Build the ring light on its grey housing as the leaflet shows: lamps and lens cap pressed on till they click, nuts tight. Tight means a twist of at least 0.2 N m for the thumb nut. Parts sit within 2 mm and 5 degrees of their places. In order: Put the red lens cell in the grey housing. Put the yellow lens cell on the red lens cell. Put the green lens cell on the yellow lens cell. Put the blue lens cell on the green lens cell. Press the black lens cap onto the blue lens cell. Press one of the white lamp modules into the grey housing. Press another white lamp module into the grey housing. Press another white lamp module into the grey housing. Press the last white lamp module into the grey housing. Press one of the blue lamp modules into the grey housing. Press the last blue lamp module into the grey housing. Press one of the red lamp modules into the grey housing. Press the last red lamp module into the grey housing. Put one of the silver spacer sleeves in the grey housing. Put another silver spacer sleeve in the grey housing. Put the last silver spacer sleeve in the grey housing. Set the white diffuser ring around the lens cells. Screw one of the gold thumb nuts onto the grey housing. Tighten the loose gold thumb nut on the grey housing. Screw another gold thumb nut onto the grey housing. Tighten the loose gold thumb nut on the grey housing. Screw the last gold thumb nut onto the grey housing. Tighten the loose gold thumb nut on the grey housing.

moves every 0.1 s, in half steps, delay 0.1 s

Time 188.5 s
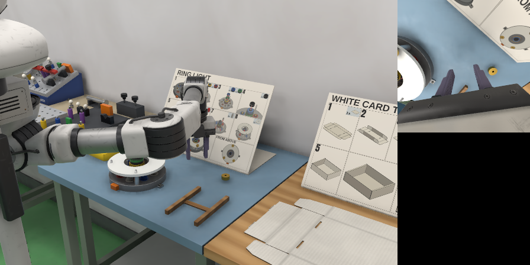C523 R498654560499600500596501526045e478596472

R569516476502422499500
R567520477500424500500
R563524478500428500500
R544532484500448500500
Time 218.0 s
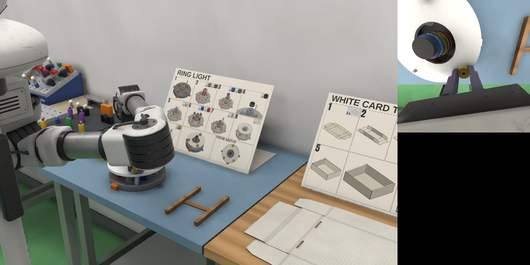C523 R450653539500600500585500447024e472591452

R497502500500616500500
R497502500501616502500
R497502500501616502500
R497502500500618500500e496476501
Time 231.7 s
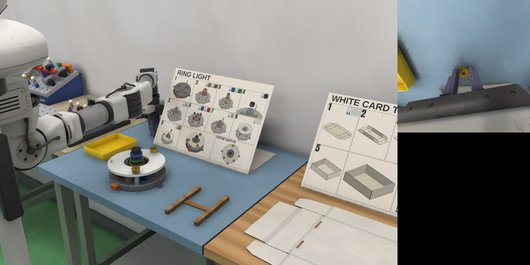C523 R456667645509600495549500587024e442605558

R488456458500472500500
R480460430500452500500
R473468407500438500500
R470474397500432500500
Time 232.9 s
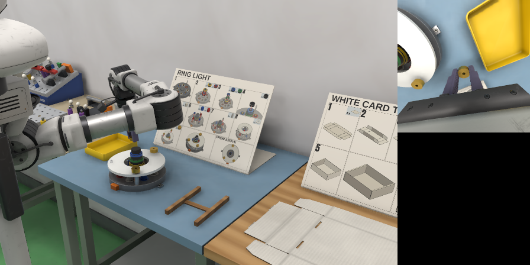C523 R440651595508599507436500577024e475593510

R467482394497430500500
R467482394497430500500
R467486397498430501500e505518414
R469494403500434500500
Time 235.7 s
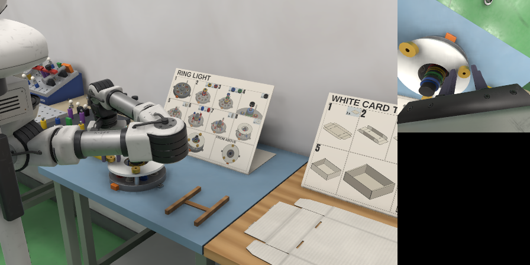C523 R428652557500600510400500499035e479600477

R499496498480500498500
hold
hold
hold
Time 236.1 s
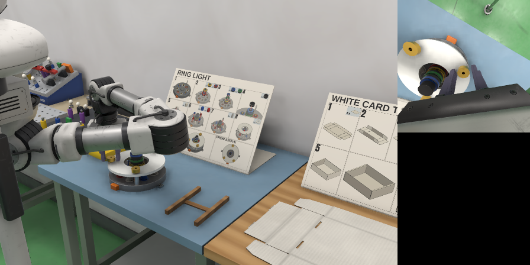C523 R428652557500600500400500499035e479597483

R500500500500500500465
hold
hold
hold
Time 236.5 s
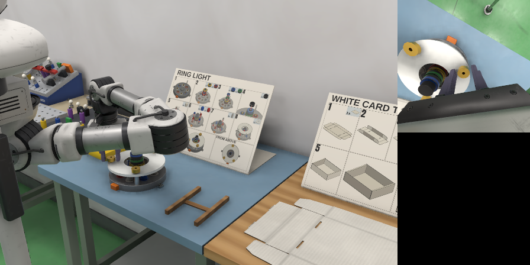C523 R428652557500600500400500499033e479597483

hold
hold
R500500500500520500500
R500500500500562500500
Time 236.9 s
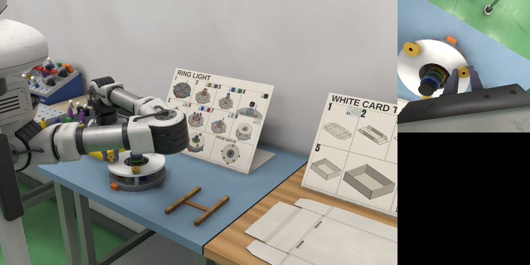C523 R428652557500600500400500500024e479597483

R500500500500598500500
R500500500501610502500
R500500500501612502500
R500500500500612500500
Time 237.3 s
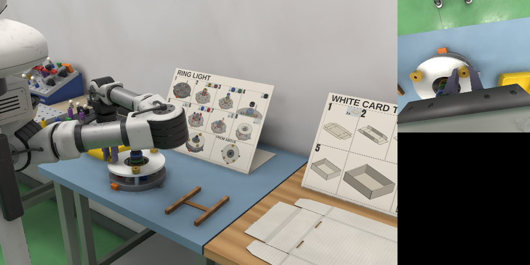C523 R428652557500600500422500562024e479594482

R500500500500614500500
R500500500501614502500
R500500500501614502500
R500500500500612500500e496482501
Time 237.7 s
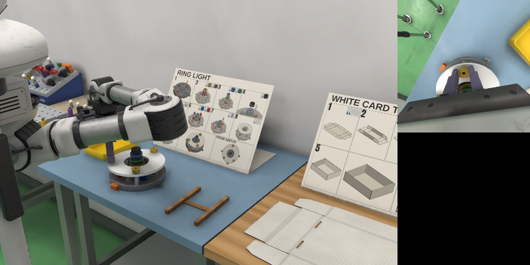C523 R428652557500600500491500600024e478588482

R500500500500612500500
R500500500500612500500
R499500498500612500500
R499502498500612500500
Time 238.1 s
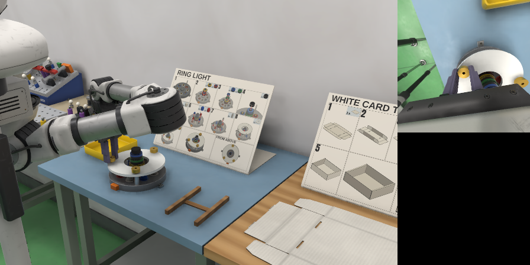C523 R428652557500600500566500575024e477584482

R499502498500614500500
R499502498500614500500
R499502498500612500500e494482500
R499502498500612500500e503506497
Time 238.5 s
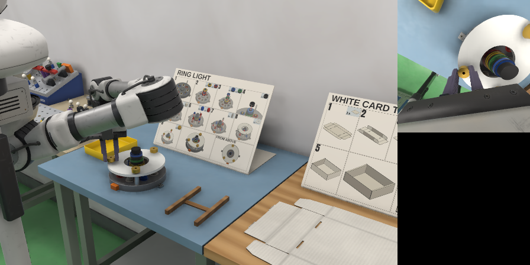C523 R428652557500600500600500504024e475577482

R499502498500612500500e502504499
R499502498500612500500
R499502498500614500500e501506502
R499502498500614500500e504512499
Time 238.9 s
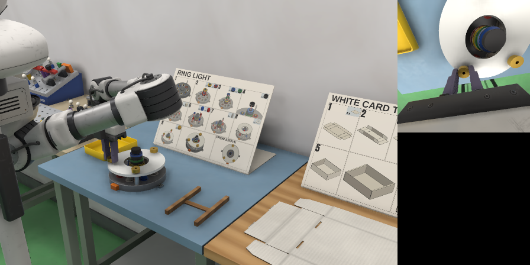C523 R428652557500600500572500431024e474576482

R499502498500612500500
R499502498500612500500e498498501
R497502500500612500500e504510502
R497502500500612500500
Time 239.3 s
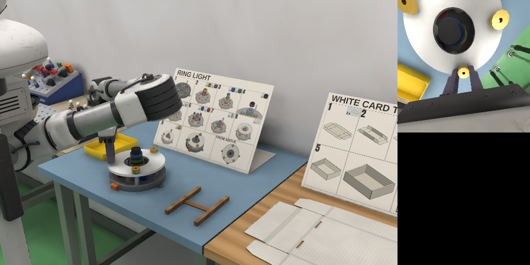C523 R428652557500600500499500400024e475576481

R497502500500592500500
R497502500500550500500
R497502500500516500500
hold
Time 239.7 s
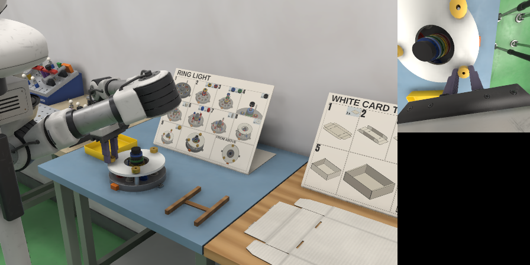C523 R428652557500600500450500414024e474574482

hold
R497502500500498500511
hold
hold
hold
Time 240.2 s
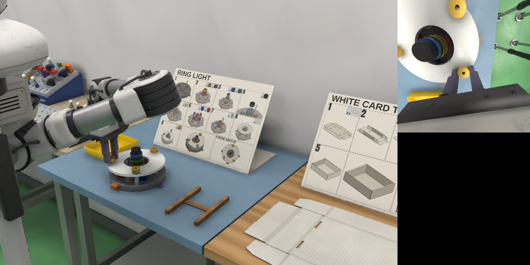C523 R428652557500600500449500414032e474574482

R500500500500478500500e504514499
R500500500500436500500
R500500500500400500500
R501498502500386500500
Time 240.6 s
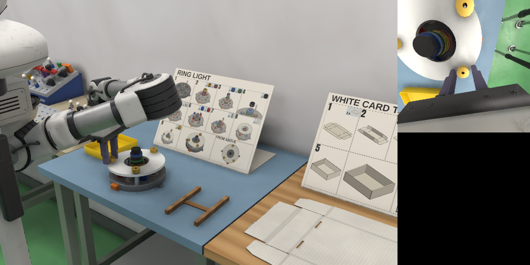C523 R428652557500600500467500406035e475576482

R503500500500382500500
R501500502500382500500
R500500500500384500500e510534499
R500500500502384499500
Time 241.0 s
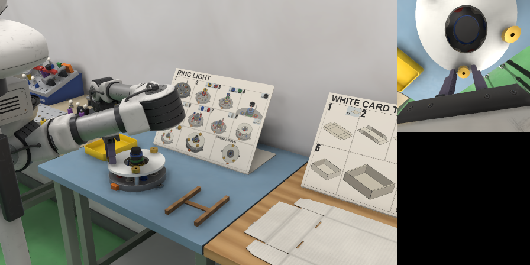C523 R428652557500600500548500412035e476582482

R500500500502384499500
R500500500499384498500
R500500500499382498500
R502500499500382500500e504530499
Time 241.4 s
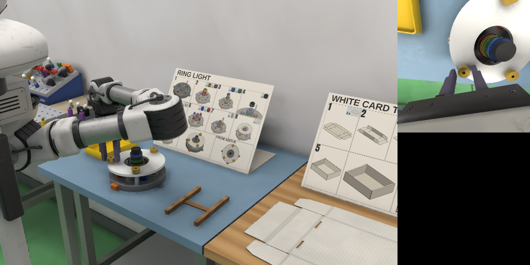C523 R428652557500600500597500476035e478588482

R500500500500384500500
R500500500500384500500
R500500500500384500500
R502500499499384498500
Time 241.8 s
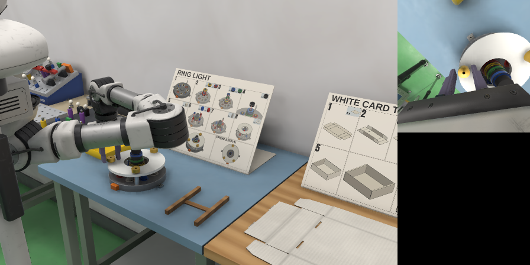C523 R428652557500600500582500557035e479594482

R500500500499382498500
R498500501500382500500e503526503
R501500502500384500500
R501500502500384500500
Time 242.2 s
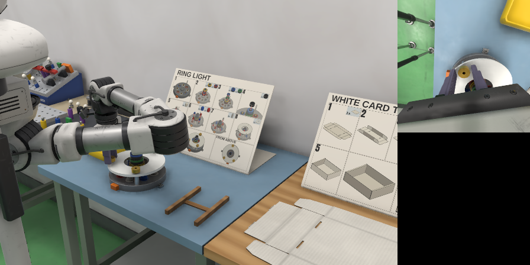C523 R428652557500600500513500599035e479598483

R500500500499384498500
R499500498499382498500
R500500500500382500500
R500500500500384500500
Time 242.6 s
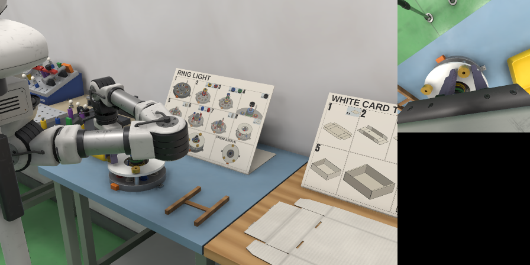C523 R428652557500600500435500576035e479602483

R500500500499384498500e501524504
R500500500499384498500
R501500502500404500500
R500500500500448500500
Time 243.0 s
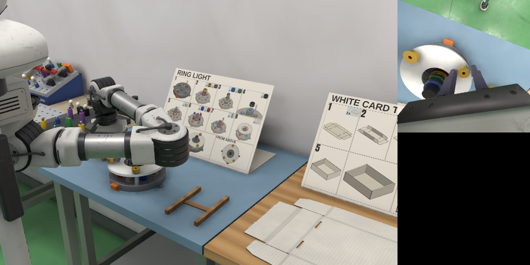C523 R428652557500600500400500503035e479606484

hold
hold
R500500500500500500500
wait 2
R500500500500500500465
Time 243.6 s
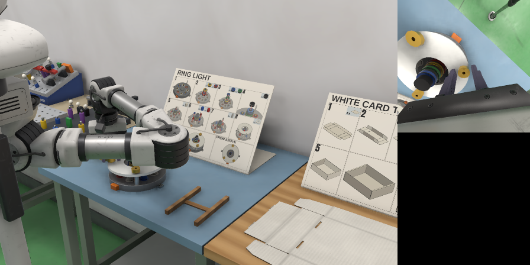C523 R428652557500600500402500480035e479607484

hold
hold
hold
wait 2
R500500500500522500500
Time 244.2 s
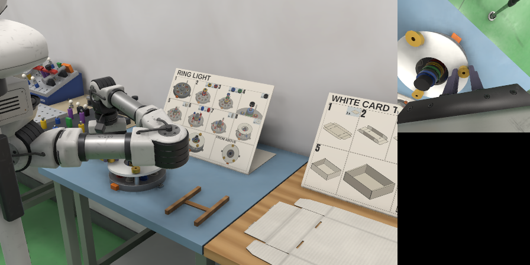C523 R428652557500600500402500480024e479607484

R500502500500566500500
R500502500500600500500
R500502500500614500500
R500502500500616500500
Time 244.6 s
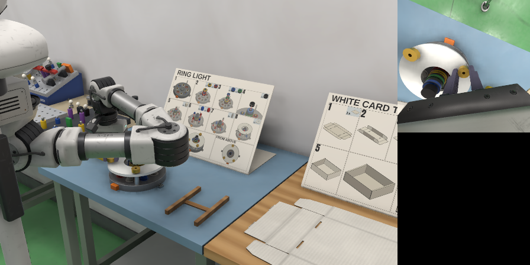C523 R428652557500600500402500519024e479605484

R500502500501616502500
R500502500501616502500e499488496
R500502500500618500500
R500502500501618502500
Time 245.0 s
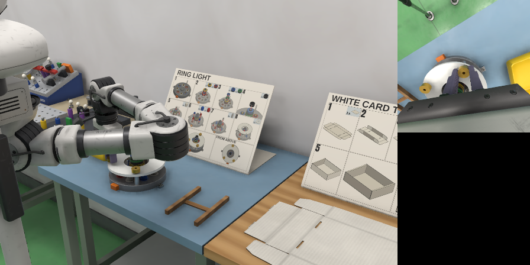C523 R428652557500600500448500586024e479601483

R500502500501616502500
R500502500500616500500e500488497
R500502500500616500500
R500502500500618500500
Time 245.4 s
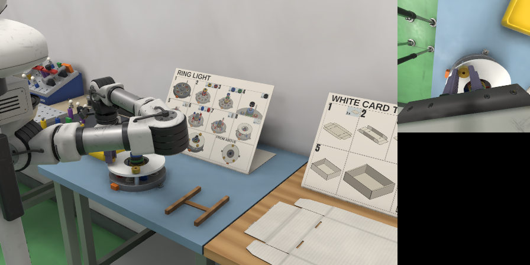C523 R428652557500600500529500596024e479598483

R500502500500618500500
R500502500500616500500
R500502500500616500500
R500502500500616500500
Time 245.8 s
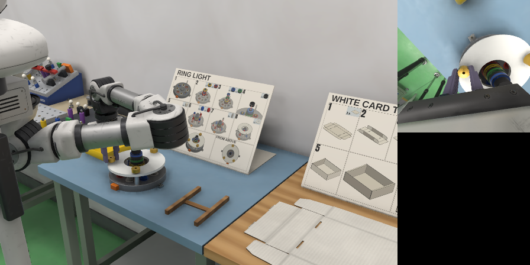C523 R428652557500600500591500543024e479593482

R500502500502618499500e497482497
R499502498502618499500
R499502498501616502500
R499502498501616502500
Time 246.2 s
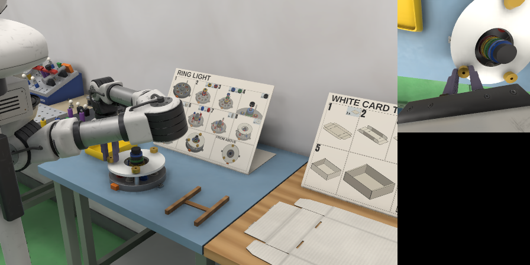C523 R428652557500600500592500461024e478588482

R499502498500616500500
R499502498500616500500
R499502498500616500500
R499504498500618500500e493474501
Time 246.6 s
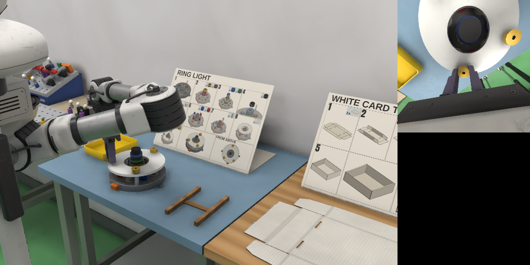C523 R428652557500600500533500406024e476582482

R499504498500618500500
R497504500500596500500
R497504500500552500500
hold
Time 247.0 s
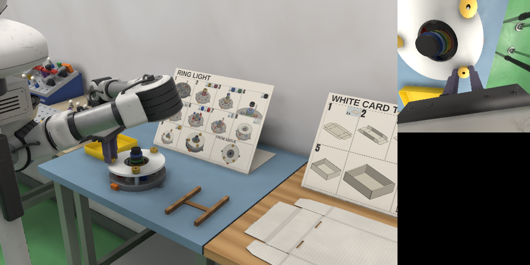C523 R428652557500600500456500410024e475576482

hold
R499504498501498502511
hold
R497504500500498500500
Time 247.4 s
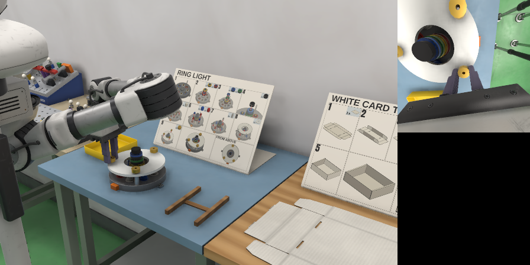C523 R428652557500600500450500414024e474575482

hold
hold
R500500500
R502498499500494500500
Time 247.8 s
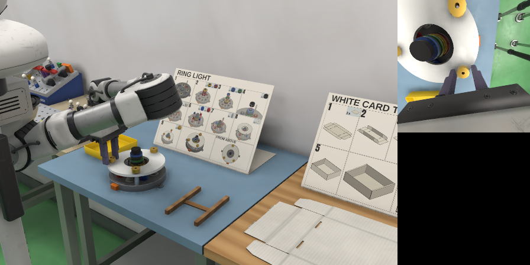C523 R428653557500600500450500413035e474576482

R500498500500458500500
R500500500500414500500
R501500502500390500500
R501500502500384500500e511538501
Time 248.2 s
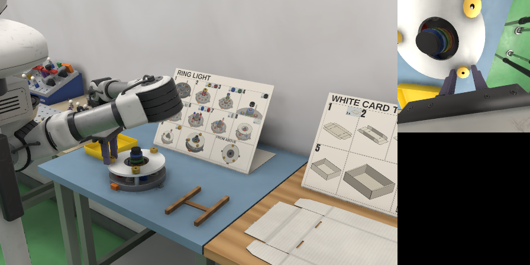C523 R428652557500600500478500402035e475578482

R500500500500384500500
R500500500500382500500
R500500500500382500500
R500500500500384500500
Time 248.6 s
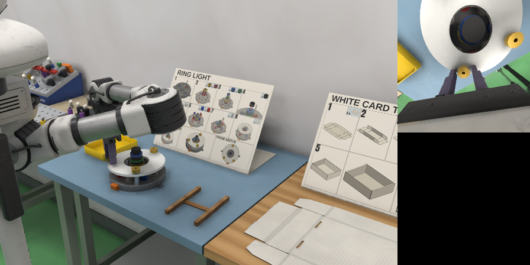C523 R428652557500600500557500418035e477585482

R500500500502384499500
R500500500502384499500e504530502
R500500500499384498500
R500500500499382498500
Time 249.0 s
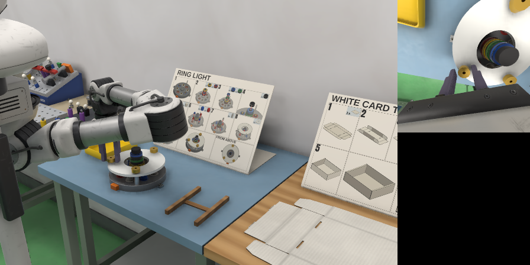C523 R428652557500600500599500488035e478590482

R501500502500382500500
R500500500500384500500
R502500499500384500500
R500500500500384500500e501526504
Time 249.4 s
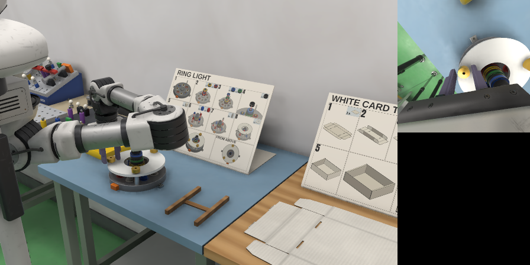C523 R428652557500600500576500566035e479595482

R500500500500384500500
R500500500499382498500
R500500500499382498500
R500500500499384498500
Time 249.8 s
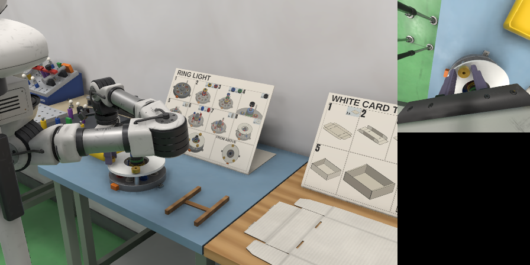C523 R428652557500600500502500600035e479599483

R500500500500384500500
R500500500500384500500
R500500500500382500500e501526504
R500500500499382498500
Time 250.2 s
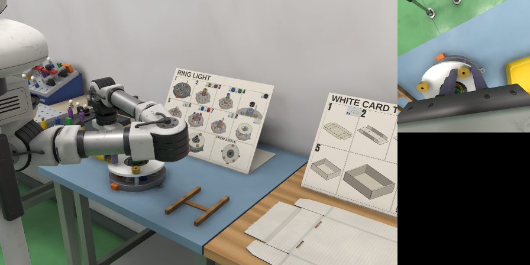C523 R428652557500600500427500568035e479602483

R501502502499384498500
R501500502499390498500
R500500500500426500500
R500500500500468500500
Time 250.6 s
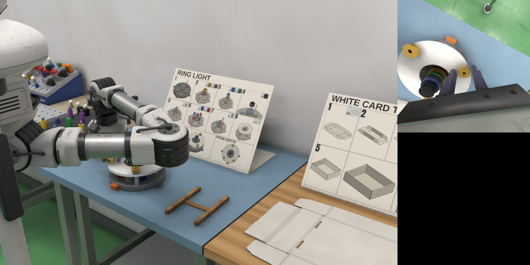C523 R428652557500600500400500493035e479606484

hold
R500500500500500500500
R500500500500500500465
hold
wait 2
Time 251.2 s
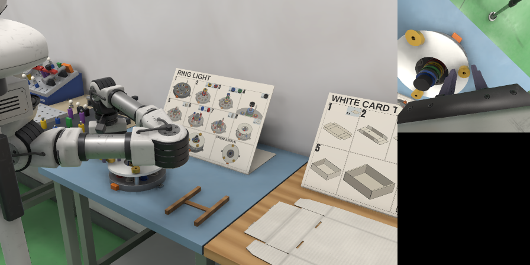C523 R428652557500600500402500479035e479607484

hold
hold
R502500499500506500500
R502500499500542500500
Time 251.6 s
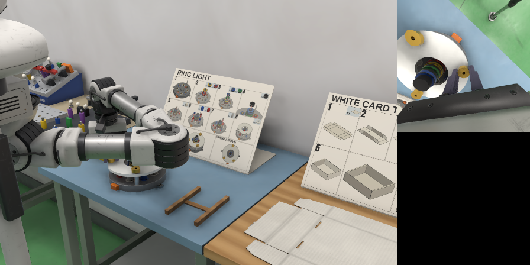C523 R428652557500600500402500479024e479607484

R502500499500586500500
R500500500501612502500
R500500500501618502500
R500500500501618502500e500492494
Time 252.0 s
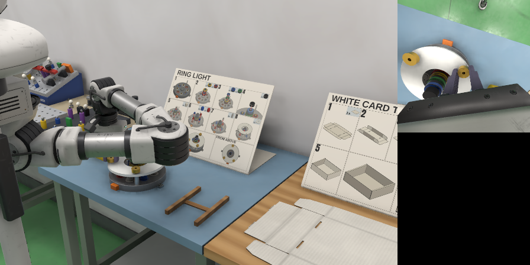C523 R428652557500600500404500528024e479604484

R500500500501618502500
R500500500501616502500
R500500500501616502500
R500500500501618502500
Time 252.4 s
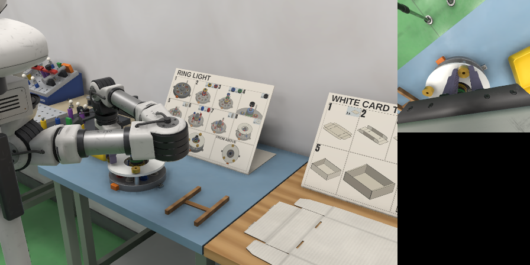C523 R428652557500600500457500590024e479601483

R500500500501618502500
R500500500503616500500
R500500500502616499500e500486494
R500502500500618500500
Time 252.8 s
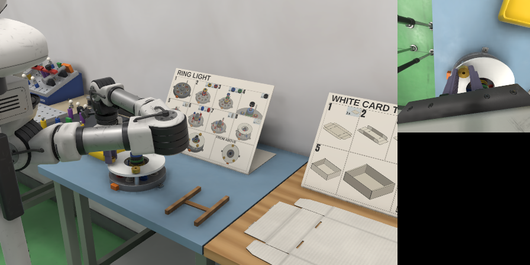C523 R428652557500600500538500592024e479597483

R500502500500618500500
R500502500500616500500
R500502500500616500500
R500502500500616500500
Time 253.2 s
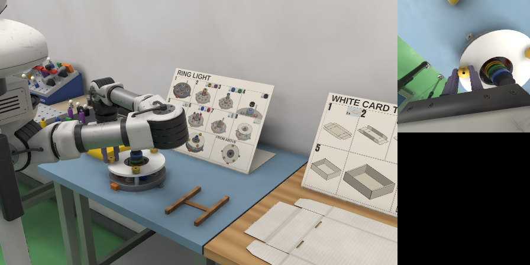C523 R428652557500600500594500533024e479593482

R500502500500618500500e497480497
R500502500502618499500
R500502500502618499500
R500502500500616500500
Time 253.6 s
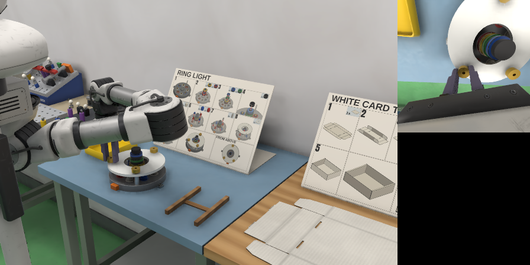C523 R428652557500600500588500452024e478588482

R500502500501616502500
R500502500501616502500e495480497
R499502498500616500500
R499502498500618500500
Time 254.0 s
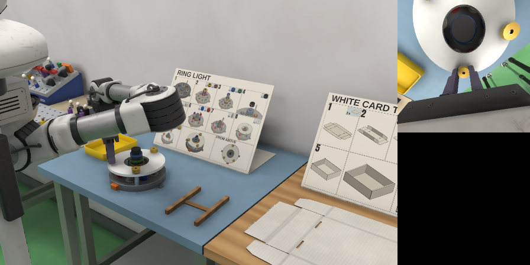C523 R428652557500600500523500403024e476582482

R499502498500612500500
R499502498500574500500
R499502498500532500500
hold
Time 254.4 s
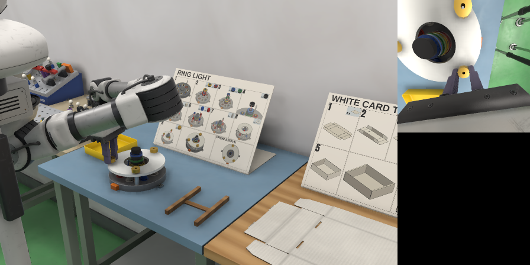C523 R428652557500600500453500412024e475576482

hold
R499502498500498500511
hold
hold
